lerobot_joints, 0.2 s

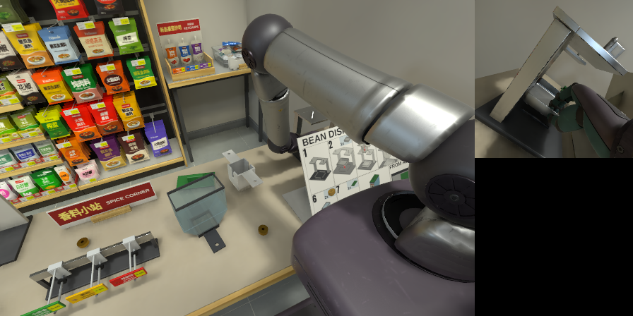R joints -13 77 -21 89 106 -48 -20, 534 -223 870, 5 -48 -88, 9 -87 48, 0, tips 15 40 124, 24 54 125, 7 52 125, -10 43 56, -21 39 53. Torso joints 824. Base. Camera -7 296 1419, 73 -26 -63, -38 -93 -6
{"j1.pos": -12.9, "j2.pos": 77.3, "j3.pos": -20.8, "j4.pos": 89.2, "j5.pos": 106.0, "j6.pos": -47.7, "j7.pos": -20.1, "grip.pos": 0, "thumb_x.pos": 15.5, "thumb_y.pos": 40.1, "thumb_z.pos": 123.6, "index_x.pos": 23.6, "index_y.pos": 54.0, "index_z.pos": 125.0, "middle_x.pos": 7.3, "middle_y.pos": 52.2, "middle_z.pos": 125.4, "ring_x.pos": -10.0, "ring_y.pos": 42.9, "ring_z.pos": 56.3, "little_x.pos": -20.9, "little_y.pos": 38.5, "little_z.pos": 53.4, "t1.pos": 823.7, "forward.pos": 0.0, "left.pos": 0.0, "turn_left.pos": 0.0}

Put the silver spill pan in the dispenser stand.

{"j1.pos": -12.8, "j2.pos": 78.5, "j3.pos": -20.2, "j4.pos": 87.4, "j5.pos": 107.5, "j6.pos": -49.8, "j7.pos": -21.1, "grip.pos": 0, "thumb_x.pos": 17.3, "thumb_y.pos": 60.4, "thumb_z.pos": 114.6, "index_x.pos": 21.7, "index_y.pos": 44.8, "index_z.pos": 120.7, "middle_x.pos": 5.3, "middle_y.pos": 40.9, "middle_z.pos": 119.2, "ring_x.pos": -10.1, "ring_y.pos": 43.1, "ring_z.pos": 55.9, "little_x.pos": -20.3, "little_y.pos": 38.4, "little_z.pos": 53.6, "t1.pos": 823.7, "forward.pos": -0.1, "left.pos": 0.0, "turn_left.pos": 0.0}
